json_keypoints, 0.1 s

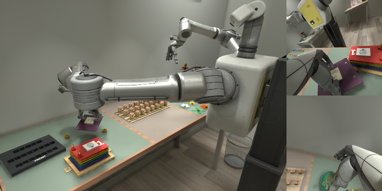R 602 -304 317, 0 0 -100, 87 -49 0, 104, tips 9 -10 133, 25 112 135, 7 113 135, -11 113 131. L 574 383 105, -8 11 -99, 75 66 1, 23, tips 15 -22 122, 17 -74 124, 7 -48 68, -12 -46 61. Base. Camera -161 834 569, 62 -70 -36, -73 -68 5
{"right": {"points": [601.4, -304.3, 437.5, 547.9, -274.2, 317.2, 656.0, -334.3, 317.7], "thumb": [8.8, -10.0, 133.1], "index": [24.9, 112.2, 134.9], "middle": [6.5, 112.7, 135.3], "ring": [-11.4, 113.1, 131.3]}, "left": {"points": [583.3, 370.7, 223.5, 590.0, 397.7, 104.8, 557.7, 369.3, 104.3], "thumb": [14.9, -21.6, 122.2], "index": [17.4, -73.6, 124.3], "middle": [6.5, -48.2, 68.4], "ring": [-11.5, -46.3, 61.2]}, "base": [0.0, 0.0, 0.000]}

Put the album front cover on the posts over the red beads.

{"right": {"points": [601.4, -304.3, 437.7, 547.9, -274.2, 317.5, 656.0, -334.4, 318.0]}, "left": {"points": [553.2, 384.9, 231.8, 556.4, 406.3, 113.0, 533.1, 391.6, 112.9], "thumb": [15.9, -33.7, 119.2], "index": [19.4, -62.4, 120.0], "middle": [6.5, -48.3, 69.0], "ring": [-11.5, -46.3, 61.1]}, "base": [0.0, -0.1, 0.000]}
